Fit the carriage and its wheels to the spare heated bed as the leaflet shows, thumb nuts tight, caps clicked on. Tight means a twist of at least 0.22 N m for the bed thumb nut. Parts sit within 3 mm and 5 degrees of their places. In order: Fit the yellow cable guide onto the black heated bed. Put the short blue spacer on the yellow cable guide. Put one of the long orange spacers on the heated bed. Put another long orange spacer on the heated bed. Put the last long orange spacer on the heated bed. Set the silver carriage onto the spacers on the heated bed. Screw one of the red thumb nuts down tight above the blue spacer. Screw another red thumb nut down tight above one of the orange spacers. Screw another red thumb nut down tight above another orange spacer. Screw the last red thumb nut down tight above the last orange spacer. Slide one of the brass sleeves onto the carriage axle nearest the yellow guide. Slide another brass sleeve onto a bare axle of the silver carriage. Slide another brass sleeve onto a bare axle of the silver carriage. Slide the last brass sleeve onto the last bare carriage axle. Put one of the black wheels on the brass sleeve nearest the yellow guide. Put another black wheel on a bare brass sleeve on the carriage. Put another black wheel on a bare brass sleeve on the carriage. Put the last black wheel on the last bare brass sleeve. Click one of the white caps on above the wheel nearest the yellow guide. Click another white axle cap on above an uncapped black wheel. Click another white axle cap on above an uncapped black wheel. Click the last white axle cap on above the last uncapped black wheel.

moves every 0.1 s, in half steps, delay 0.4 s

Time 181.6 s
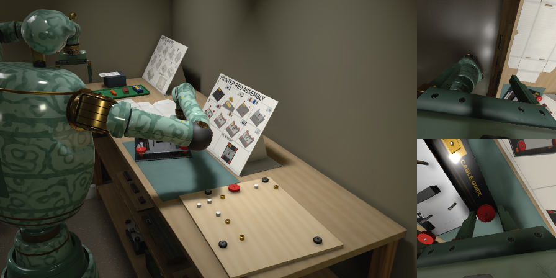C525 R476682605500600500600500496049e490637535 L357631664500600501594500533110e288579644

R500498500500388500500
R500498500500388500500
R500498500502388499500
R500500500502388499500
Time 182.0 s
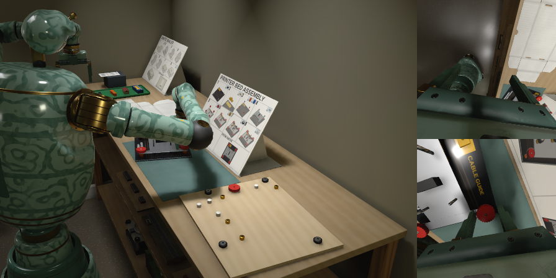C525 R476682605500600500596500530049e491634535 L357631664500600501594499533110e288579644

R499500498500388500500
R500498500500388500500
R500498500500388500500
R500498500500388500500
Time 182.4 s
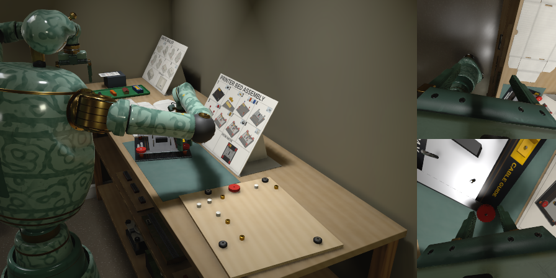C525 R476682605500600500541500591049e493628535 L357631664500600501594499533110e288579644

R499498498502388499500
R499498498502386499500
R499500498500388500500
R500500500500388500500
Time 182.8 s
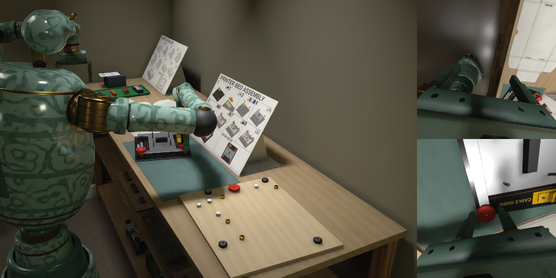C525 R476682605500600500459500591049e493623536 L357631664500600501594499533110e288579644

R500498500500388500500
R499498498500388500500
R499498498500386500500
R499498498500386500500
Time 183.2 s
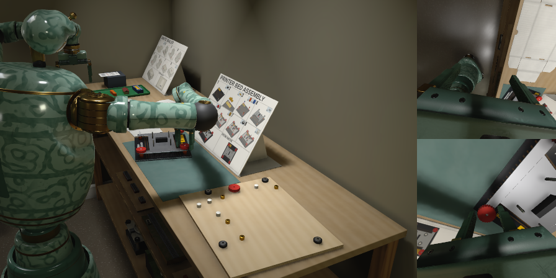C525 R476682605500600500405500530049e494618536 L357631664500600501594499533110e288579644

R500498500500388500500
R500500500500388500500
R499498498500388500500
R499498498500388500500
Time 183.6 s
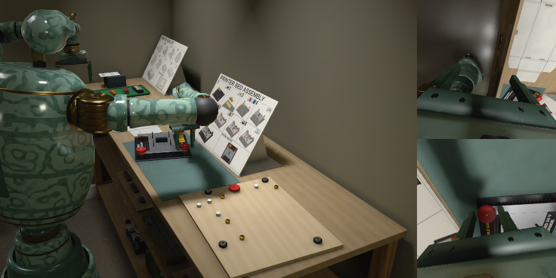C525 R476681605500600500414500448049e494614536 L357631664500600501594499533110e288579644

R499500498500388500500
R500500500500388500500
R500498500500386500500
R500498500500412500460
